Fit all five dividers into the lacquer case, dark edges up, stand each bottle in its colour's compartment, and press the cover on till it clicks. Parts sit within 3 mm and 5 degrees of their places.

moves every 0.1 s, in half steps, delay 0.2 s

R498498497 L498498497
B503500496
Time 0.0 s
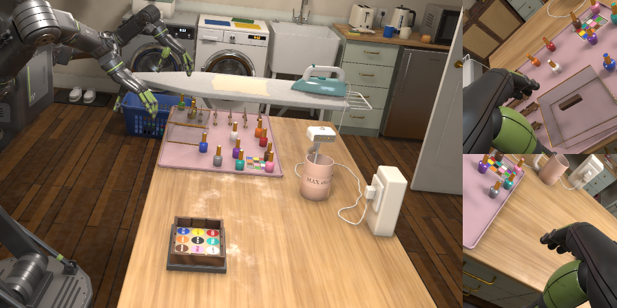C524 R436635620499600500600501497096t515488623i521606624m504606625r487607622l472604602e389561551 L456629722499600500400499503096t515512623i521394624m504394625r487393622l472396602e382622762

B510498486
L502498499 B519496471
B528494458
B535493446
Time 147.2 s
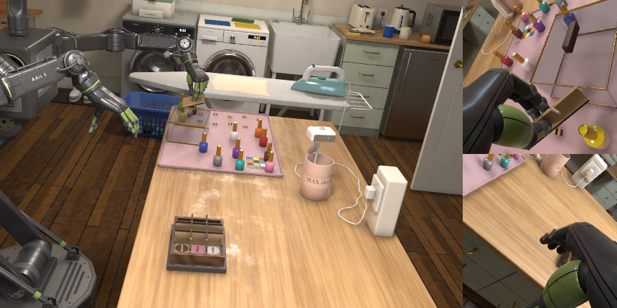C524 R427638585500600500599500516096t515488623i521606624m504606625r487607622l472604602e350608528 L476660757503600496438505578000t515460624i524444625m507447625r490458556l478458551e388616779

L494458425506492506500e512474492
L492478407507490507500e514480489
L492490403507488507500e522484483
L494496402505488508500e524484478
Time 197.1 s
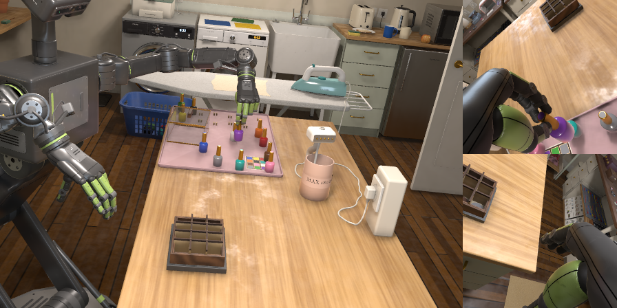C524 R434638485500600500597500476096t515488623i521606624m504606625r487607622l472604602e341608463 L520647653500600494487506599006t515463624i524441625m506444624r490457556l478459551e452613704

L488492396500486500500t502486495i498510496
L486496397498486501500t502487496
L486498397497486499500e527492475
L486498397499486498500t502488496i498509497m500503499e533488469
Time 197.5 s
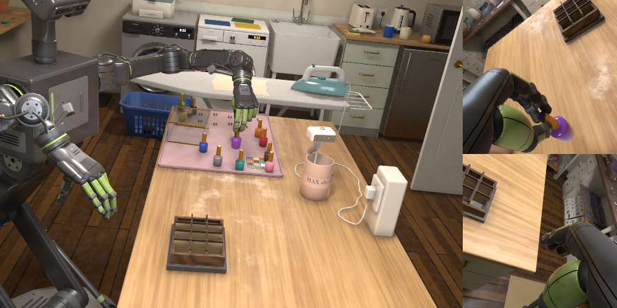C524 R434638485500600500597500476096t515488623i521606624m504606625r487607622l472604602e341608463 L518646627501600494475507597006t515463624i524441625m506445624r490457556l478459551e456613701

L488496396500486500500i498508497e539490461
L486498397500486500500m500502499e543494453
L486496397500484500500t503489497e541490452
L487494399497484499500
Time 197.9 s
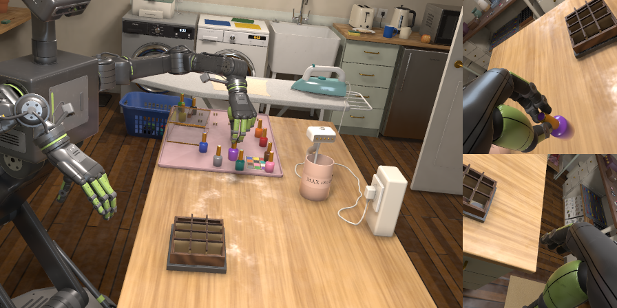C524 R434639485500600500597500476096t515488623i521606624m504606625r487607622l472604602e341608463 L516646607502600494466506594006t515463624i524441625m506444625r490457556l478459551e465611692

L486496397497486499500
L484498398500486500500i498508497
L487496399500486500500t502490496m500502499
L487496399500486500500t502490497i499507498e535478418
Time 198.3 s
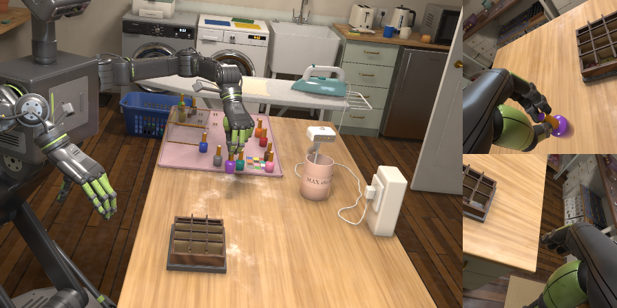C524 R434638485500600500597500476096t515488623i521606624m504606625r487607622l472604602e341608463 L513646581502600494455506589006t515463624i524441625m506445624r490457556l478459551e474608678

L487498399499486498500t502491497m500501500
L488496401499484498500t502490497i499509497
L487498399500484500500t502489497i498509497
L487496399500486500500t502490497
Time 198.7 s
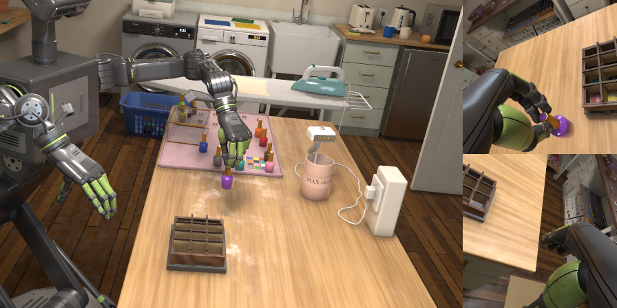C524 R434638485500600500597500476096t515488623i521606624m504606625r487607622l472604602e341608463 L511646558503600495445506583006t515463624i524440625m506444625r490457556l478459551e481605659

L487498399499486498500t502491497e506488399
L487498399499486498500t502492497i498507497e498486394
L487498399499486498500t501493498i499507498e491494394
L486500402499486498500m500500499e483498389
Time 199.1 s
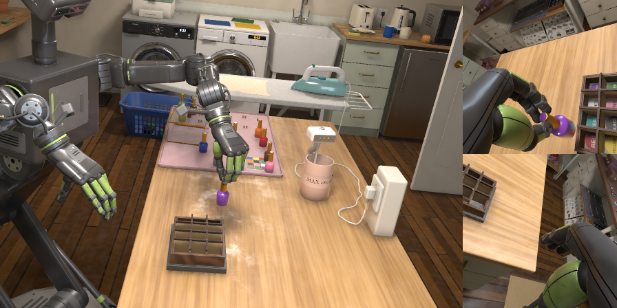C524 R434639484500600500597500476096t515488623i521606624m504606625r487607622l472604602e341608463 L509646537503600495437506578006t515463624i524440625m506445625r490457556l478459551e483602635

L489504409500486500500t502491497i499508497m500501499e476500396
L490506423499488498500e474504408
L492508448497492499500i498508497m500501500e480508439
L496510472497496499500t502490497i498509497e487508465
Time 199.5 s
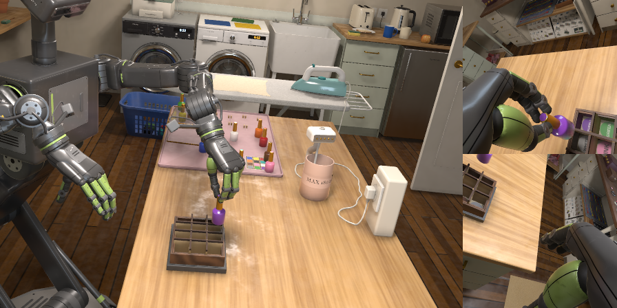C524 R434639484500600500597500476096t515488623i521606624m504606625r487607622l472604602e341608463 L506647516504600496430506571006t515463624i524441625m506444624r490457556l478459551e478602613

L499504491499498498500t502488496i498510497m500502499
Lm500503499
hold
Lm500502499
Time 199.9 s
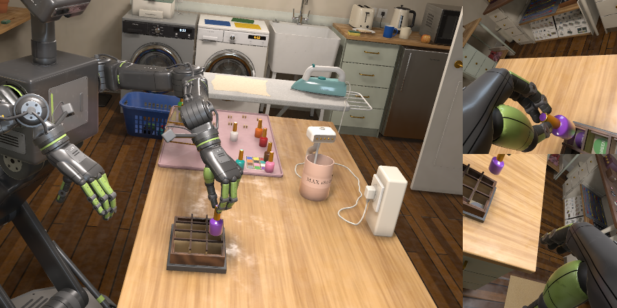C524 R434638485500600500597500476096t515488623i521606624m504606625r487607622l472604602e341608463 L506649512504600496428506569005t515463624i524441625m506444624r490457556l478459551e477603608

Lt503489497
L499498503t503490497i498508497m500501500
L500498504t503491497
Lt502491497i498507497m500500501
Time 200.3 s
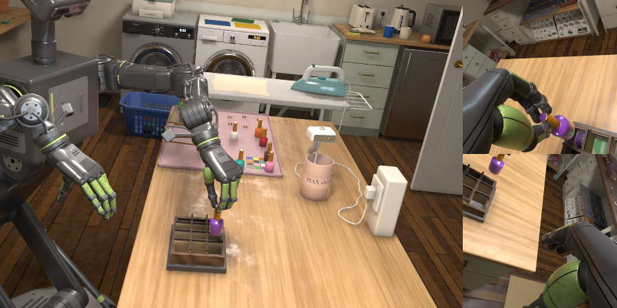C524 R434638484500600500597500476096t515488623i521606624m504606625r487607622l472604602e341608463 L506649512505600496428506570005t515463624i524441625m506445624r490457556l478459551e477603608

L499498506t502492498
Lt502493498i498507498
hold
Lm500500499
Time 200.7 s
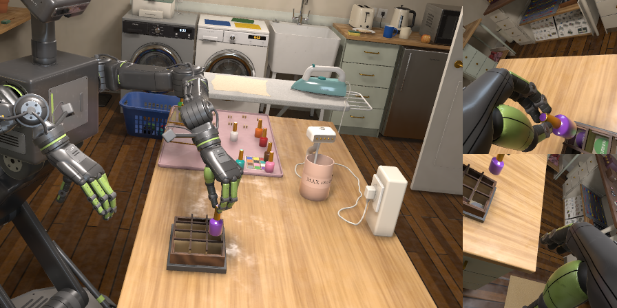C524 R434639485500600500597500476096t515488623i521606624m504606625r487607622l472604602e341608463 L506649512505600495428506570006t515463624i524440625m506444625r490457556l478459551e477603609

L500504504t502494498i499506498
L502514506501500502500t502495498m500499500
L503530508503500501500r500500501
L504544509503500501500t502492497i498507497
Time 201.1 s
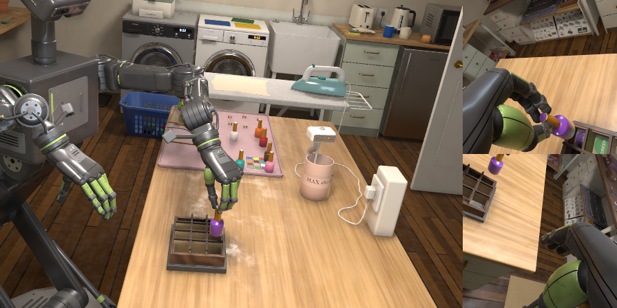C524 R434638485500600500597500476096t515488623i521606624m504606625r487607622l472604602e341608463 L506651513504600496428506570007t516464624i524440625m506444625r490457556l478459551e477604609

L503546508503500501500t502489497i498508497m500502499
L502540506t502487496i498509497m500503499r500500499
L499538503t502485495i498511496m500504498
L499542503
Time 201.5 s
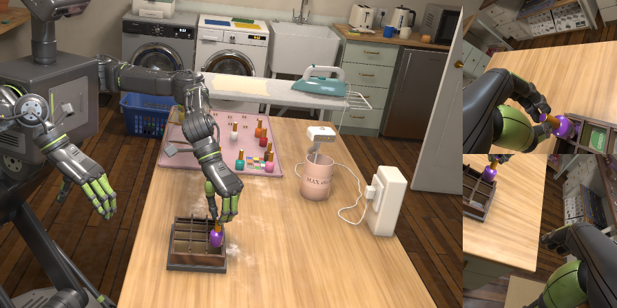C524 R434639485500600500597500476096t515488623i521606624m504606625r487607622l472604602e341608463 L507660514504600498428504570006t515463624i523440625m506444625r490457557l478459551e477609609

L499538503t502487495e498518494
L498532504t502487496m500503499e498510494
L498520504t502488496
Lm500502499
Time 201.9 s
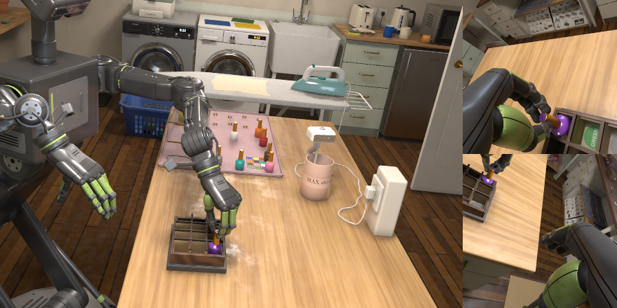C524 R434639485500600500597500476096t515488623i521606624m504606625r487607622l472604602e341608463 L507670514504600498428504570005t515463624i523441625m506445624r490457556l478459551e477613609

Li499510497
hold
hold
Lt501494499i499505499m500501500
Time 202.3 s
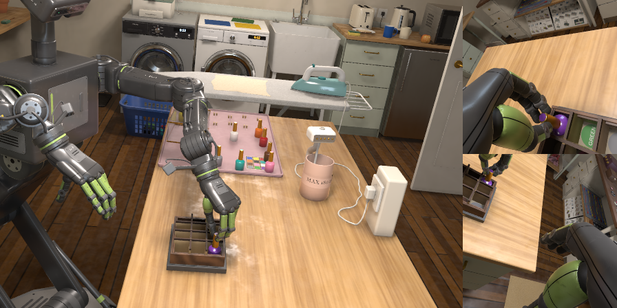C524 R434638485500600500597500476096t515488623i521606624m504606625r487607622l472604602e341608463 L507670514504600498429504570005t515463624i524441625m506445624r490457556l478459551e477613609

Lt499500500i499500500m500500501
Lt500502500i499497500m500498500
Lt500504500i500495500m500495500
Lt500504500i500495500m500494500
Lm500496500
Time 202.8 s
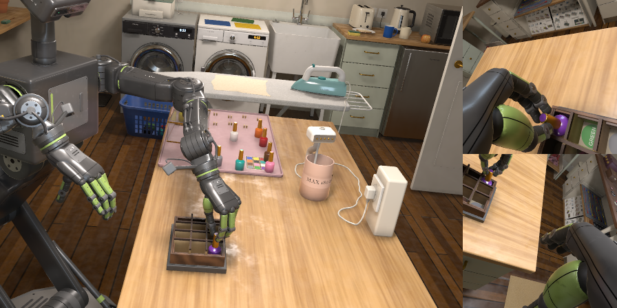C524 R434639485500600500597500476096t515488623i521606624m504606625r487607622l472604602e341608463 L507670514504600498428504570010t515466624i524438625m506443625r490457556l478459551e477613609

Li500500499
Lt500502500i500501500m500497500r500502504l500501503
Lr500501504
Lr500503504l501503504
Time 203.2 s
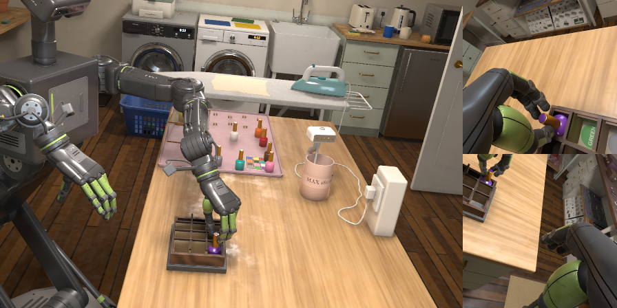C524 R434639485500600500597500476096t515488623i521606624m504606625r487607622l472604602e341608463 L507671514504600498429504570017t515469624i524436625m506439625r490458557l478459552e477613609

L499490503r500501505l501501504
L499478503r500501505
L500462512500498500500l500499503
L500450526500494500500r500500502l500500502
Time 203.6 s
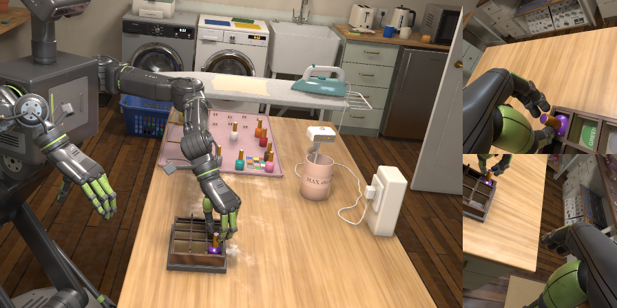C524 R434639484500600500597500476096t515488623i521606624m504606625r487607622l472604602e341608463 L507669514504600498428504570019t515470624i524436626m506436625r490460563l479461557e478612609

L503450553500490500500t500503500i500497500m500497501r500500502l500500502
L503462582500484500500
L506474601500480500500e520474582
L506482608500478500500m500499500e516480587
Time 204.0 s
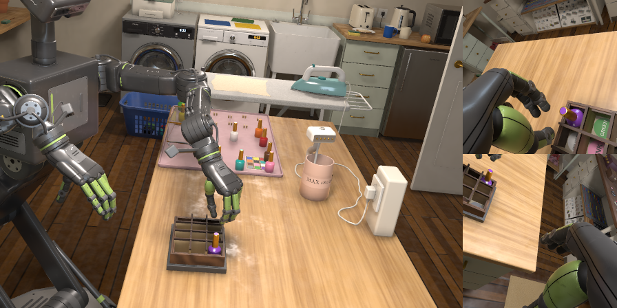C524 R434639484500600500597500476096t515488623i521606624m504606625r487607622l472604602e341608463 L508659525504600498423505564023t515472624i524434626m506434625r490460566l478461559e481607619

L506490608501478502500e510486586
L506494608501478502500e505488585
L507496610501478502500e500492588
L506498608501478502500e495496584
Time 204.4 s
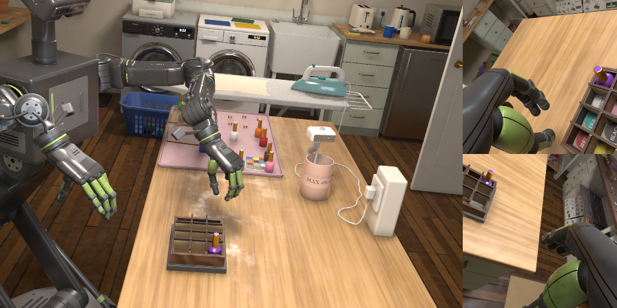C524 R434638485500600500597500476096t515488623i521606624m504606625r487607622l472604602e341608463 L509656548505600498414505550025t515473624i524433626m506433626r490460566l478461559e483603639

L506500608501476502500e491500582
L506500608502476499500e486500585
L504498609502478499500e481500584
L501500609501478502500e475502583
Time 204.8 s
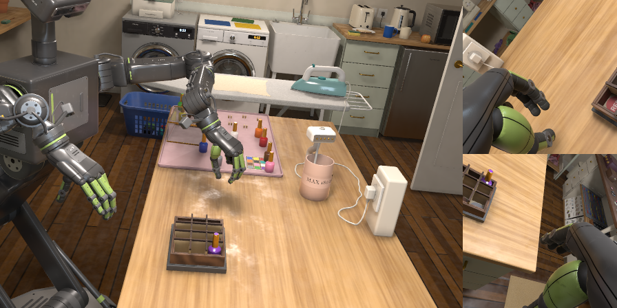C524 R434638485501600500597500476096t515488623i521606624m504606625r487607622l472604602e341608463 L511656571505600499406505534025t515473624i524433626m506433626r490460566l478461559e481603658

L500500607501478502500
L500500607500476500500
L499498608500476500500
L496498608501478502500
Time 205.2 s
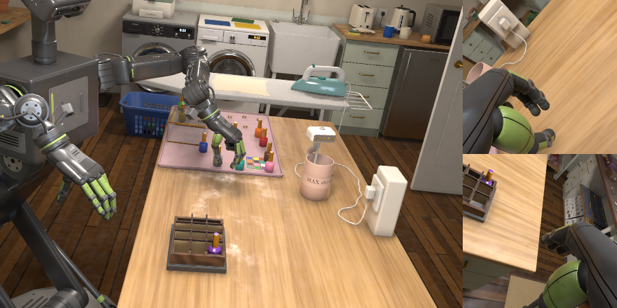C524 R434638485500600500597500476096t515488623i521606624m504606625r487607622l472604602e341608463 L511656598505600500401505515025t515473624i524433626m506433626r490460566l478461559e474604677

L496498608501478502500e450510573
L495498606500478500500e442508573
L492500605502476499500
L489500607502476499500
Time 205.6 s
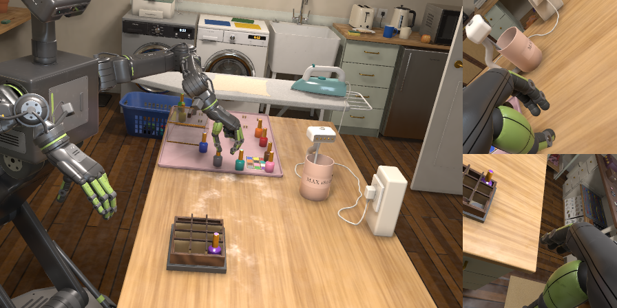C524 R434639485500600500597500476096t515488623i521606624m504606625r487607622l472604602e341608463 L510656622505600500400505498025t515473624i524433626m506433626r490460566l478461559e463607694

L487498606500478500500
L486498604500478500500
L486500604501478502500
L484500604501478502500
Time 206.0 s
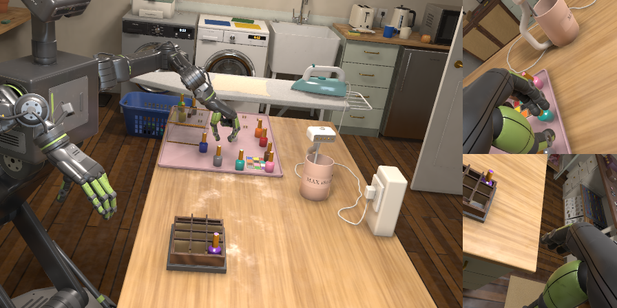C524 R434638485500600500597500476096t515488623i521606624m504606625r487607622l472604602e341608463 L507656645505600501402506480025t515473624i524433626m506433626r490460566l478461559e447612707

L482498605502476499500
L481498603502476499500
L481498603500478500500e419524526
L479500604500478500500e422526519
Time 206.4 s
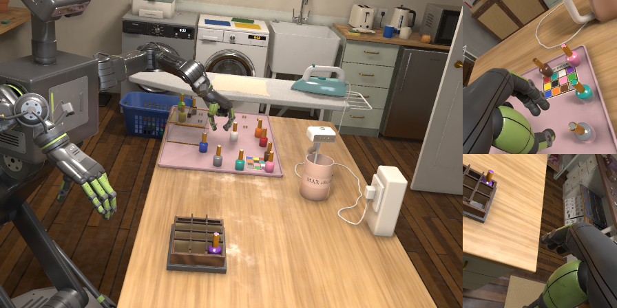C524 R434638485500600500597500476096t515488623i521606624m504606625r487607622l472604602e341608463 L503656669505600503407506463025t515473624i524433626m506433626r490460566l478461559e429616716

L478500602500476500500e428526513
L475498602502476499500e433522507
L475498602502478499500e434520505
L473500601500478500500e441516500
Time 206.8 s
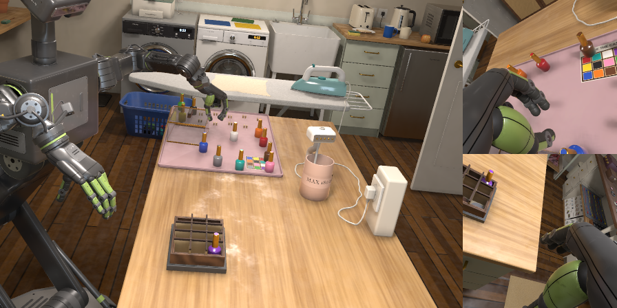C524 R434638485500600500597500476096t515488623i521606624m504606625r487607622l472604602e341608463 L497656692505600504415506448025t515473624i524433626m506433626r490460566l478461559e413622719

L471498599500476500500e442516499
L470498601502476499500e452516495
L470500601502478499500
L469500599501478502500
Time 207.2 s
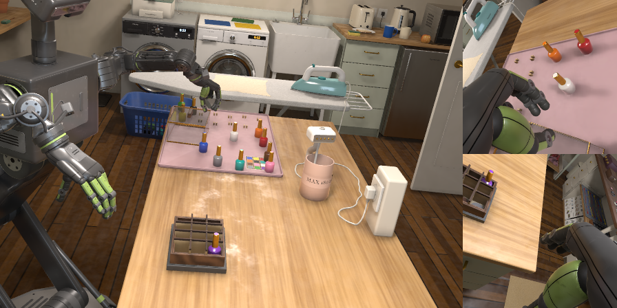C524 R434638485501600500597499476096t515488623i521606624m504606625r487607622l472604602e341608463 L491656715504600504426506433025t515473624i524433626m506433626r490460566l478461559e400626718

L468498597500478500500
L465498597502476499500
L463498598502476499500e475508495
L463498598502478499500e482510495
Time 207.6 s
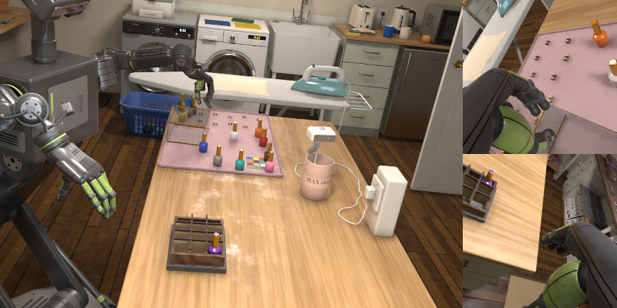C524 R434638485501600500597500476096t515488623i521606624m504606625r487607622l472604602e341608463 L484656734504600505437506423025t515473624i524433626m506433626r490460566l478461559e391626717

L462500599500478500500
L462500596501478502500
L461502594503478501500
L461504594502478499500
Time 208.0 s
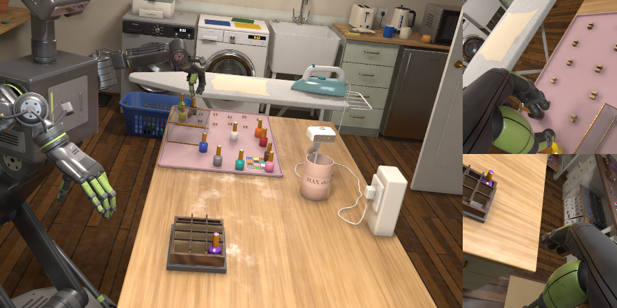C524 R434638485501600500597499476096t515488623i521606624m504606625r487607622l472604602e341608463 L475657756503600505451506413025t515473624i524433626m506433626r490460566l478461559e388627717

L462508596502478499500
L464512595502478499500e514502503
L467518588502478499500e518506502
L470526579503482501500
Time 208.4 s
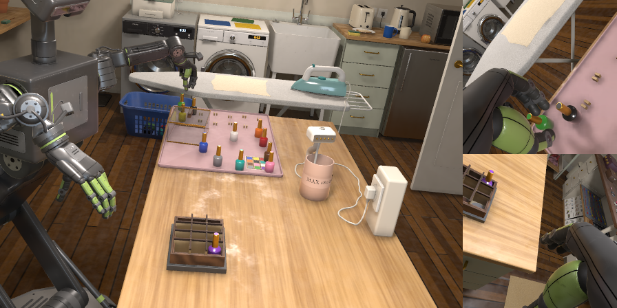C524 R434638485501600500597500476096t515488623i521606624m504606625r487607622l472604602e341608463 L465659780503600505468506406025t515473624i524433626m506433626r490460566l478461559e389627717

L478528557503488501500
L490526528502492499500
L498518508
L502506499
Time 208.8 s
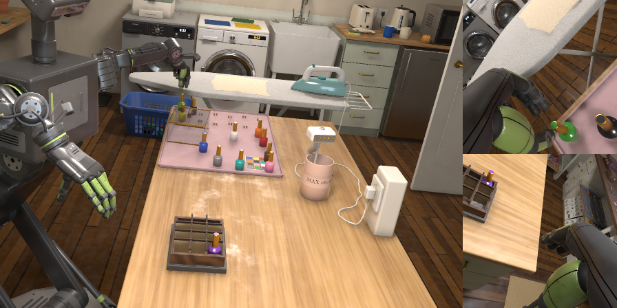C524 R434638485501600500597499476096t515488623i521606624m504606625r487607622l472604602e341608463 L460666791502600506476506403025t515473624i524433626m506433626r490460566l478461559e393627718

hold
hold
hold
hold
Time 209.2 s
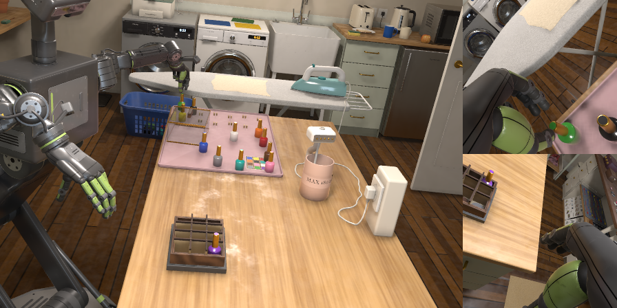C524 R434638485501600500597499476096t515488623i521606624m504606625r487607622l472604602e341608463 L460666791502600507476507403025t515473624i524433626m506433626r490460566l478461559e393628717

hold
L503496493
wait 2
L499502498501500502500
L496510500
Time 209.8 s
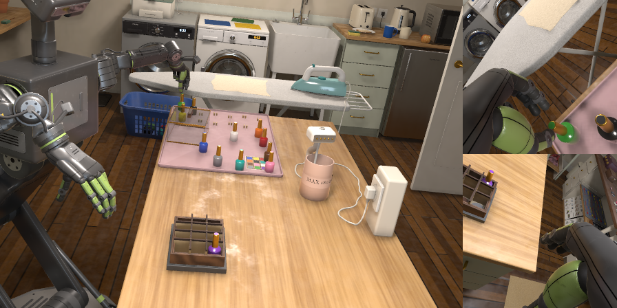C524 R434638485501600500597500476096t515488623i521606624m504606625r487607622l472604602e341608463 L460666791502600507476507403025t515473624i524433626m506433626r490460566l478461559e393628717

L496520500
L498526501t500499500i500501500m500501500
L500524500t501494499i500503499m500503499r500500499
L501516497t500499500i500501500m500501500r500500499
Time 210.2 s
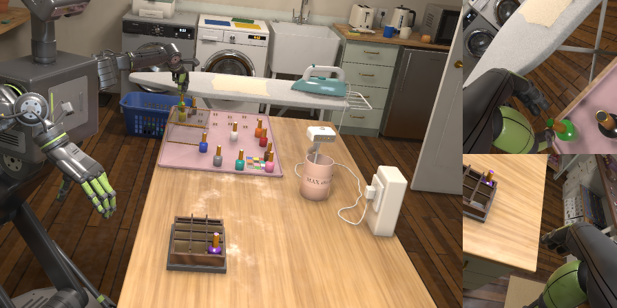C524 R434638485501600500597499476096t515488623i521606624m504606625r487607622l472604602e341608463 L459671791501600507476507403024t515473624i524434626m506434625r490460566l478461559e392629717

Lt501494499i500504499m500503499
Lt500502500i500499500m500499500r500500501
L501498497t500496499i500502499m500502499r500500499
Lt500498501i500503501m500504501r500500501
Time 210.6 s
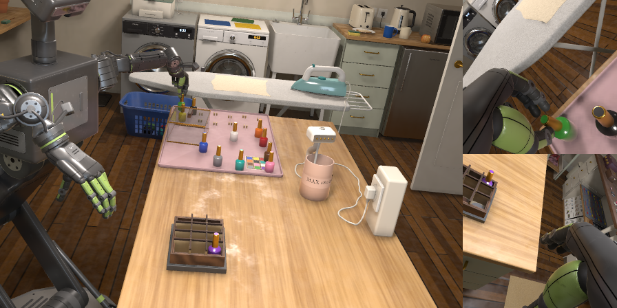C524 R434638485501600500597499476096t515488623i521606624m504606625r487607622l472604602e341608463 L459673791501600507476507403019t515469624i524436625m506435625r490460566l478461559e392630717

Li500503501
Lt500498501i500503501m500504501
Lt500498500i500503500
Lt500492497i499505498m500505498r500500499l501500499
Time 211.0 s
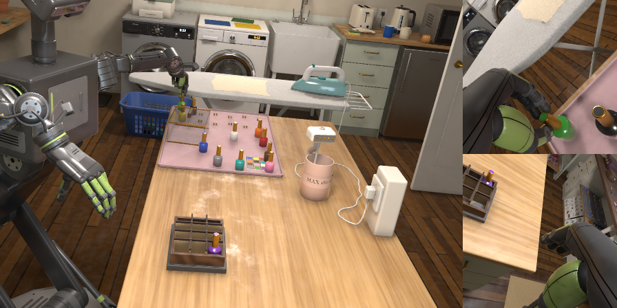C524 R434638485501600500597499476096t515488623i521606624m504606625r487607622l472604602e341608463 L459673791501600507476507403012t515467625i524439626m506440626r490460566l478461559e392630717

Lt501484495i499509497m499508497r500500497l501500497
Lt502480492i498511496m499509495
Lt503483494r500500497
L501486497i497513496r500500497l500500498
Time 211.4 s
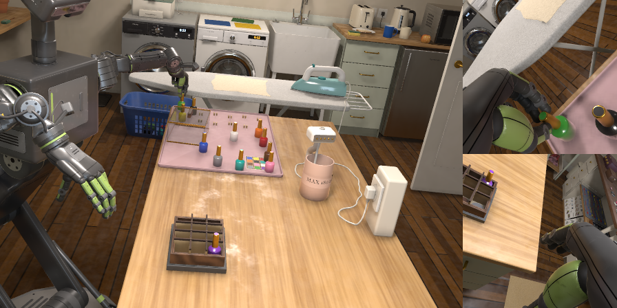C524 R434638485501600500597499476096t515488623i521606624m504606625r487607622l472604602e341608463 L459673791501600507476507403003t513462623i524440626m506447623r490460564l479460557e392630717

L502476496t505487496i497514495m500502500r500500497l500500498
L502468496m500501500r500500497l500499498
L502464499t506488496r500500497l501499498
L502476499t505490496i498511496m500500501l500499498
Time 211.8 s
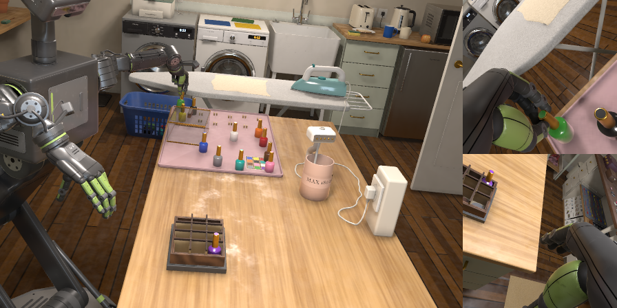C524 R434638485501600500597499476096t515488623i521606624m504606625r487607622l472604602e341608463 L459669791501600507476507403002t513461623i524439626m506449622r490460561l479460555e392629717

Lt505492498i498510497m500499501r500499497l500499498
Lt505493498m500498501l500500498
Lt505494498i498509497l500499498
L502494496t504495499i498508498m501498501r500499499
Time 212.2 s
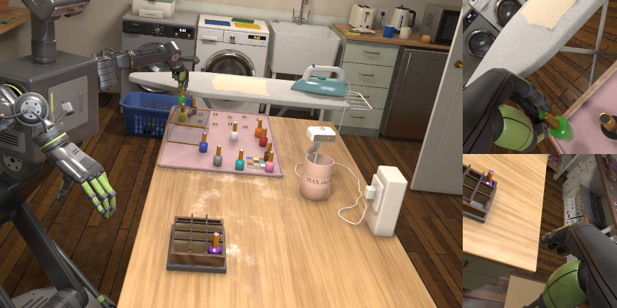C524 R434638485501600500597500476096t515488623i521606624m504606625r487607622l472604602e341608463 L459667791501600507476507403004t514462624i524440626m506448623r490459557l479459552e392628717

L502482496t503495499m501498501
L503468493500502500500i499508497r499499499
L509446480500504500500i499507497r499498499
L514430462500508500500t502494498i499506498m500499500r499499500
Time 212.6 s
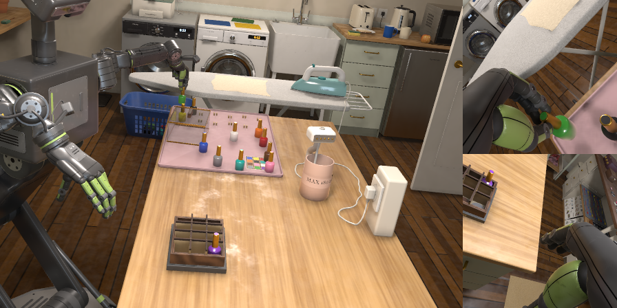C524 R434638485501600500597500476096t515488623i521606624m504606625r487607622l472604602e341608463 L460664791501600507475507403006t515464624i524440626m506446624r490459557l478458551e392627718

L523430440501512502500t502495498r500499501l500501501e493492500
L531438423501516502500t502494498
L539452410500520500500t502493498i499507498r500500501
L541466405498522501500t502490497i499508497m500502499
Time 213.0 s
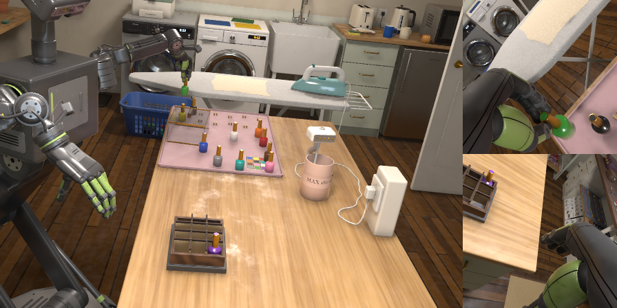C524 R434638485500600500597500476096t515488623i521606624m504606625r487607622l472604602e341608463 L465649779502600507467508406007t515465624i524441626m506445624r490457557l478459552e391624718

L540478400498522501500t503488496r500500499l501499500
L542484399498522501500i498509497l500499499
L542490399498522501500t503489497
L544494398498522501500
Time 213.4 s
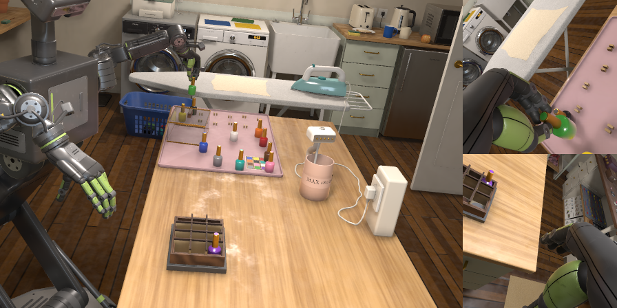C524 R434638485501600500597500476096t515488623i521606624m504606625r487607622l472604602e341608463 L474644758503600507452507413005t515463624i524440626m506447623r490457557l478458552e390623718

L542496399497522499500i498510497m499501500e518504502
L542498399497524499500r500499499e525506503
L540498400500524500500t502492497i498509497e528502503
L539498398500522500500t502493498i499508497m500499501
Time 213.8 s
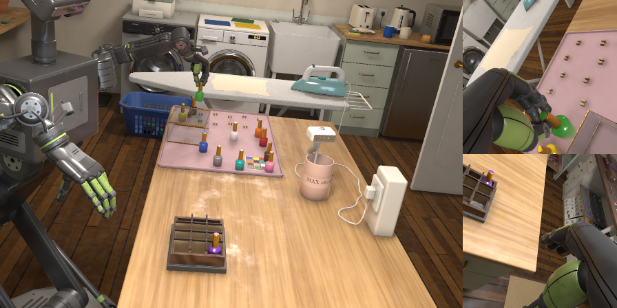C524 R434638485501600500597499476096t515488623i521606624m504606625r487607622l472604602e341608463 L483643736504600506438507422004t515463624i524440626m506448623r490457556l478458551e394623718

L535498396498522501500t502494498m501498501
L534500397498524501500t503495499i499507498l501500500
L532498398500524500500
L530498395500522500500r500501501l501500501
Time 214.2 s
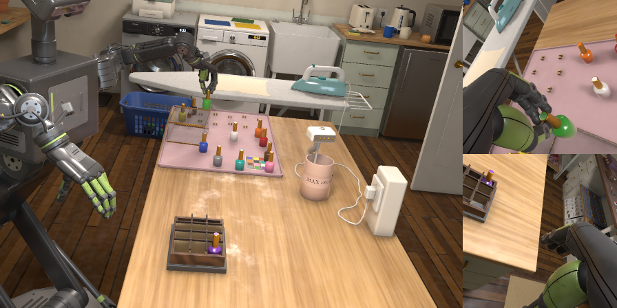C524 R434638485500600500597500476096t515488623i521606624m504606625r487607622l472604602e341608463 L491644714504600505425507434006t515464624i524440626m506446624r490457556l478458551e402622719

L528498396498522501500e558494498
L527498394498524501500t502494498m500499500
L525498395499524498500t501495498i499506498r500500501l500501501
L522498395500522500500i499505498
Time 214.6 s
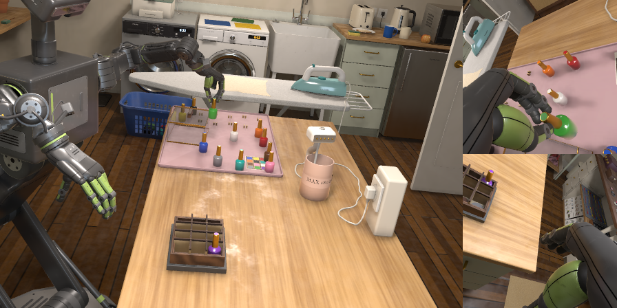C524 R434638485500600500597500476096t515488623i521606624m504606625r487607622l472604602e341608463 L498644691505600504415506448007t516465625i524441626m506446624r490458557l478458552e414619719

L520498394498522501500t501494498i499506498r500501502l500501501
L517498394498524501500t502490498i498507498m500501500r500500501
L515498395500524500500t502487496i498509497m499503499r500500499l501500500
L515498395499522498500t503486496l501499499
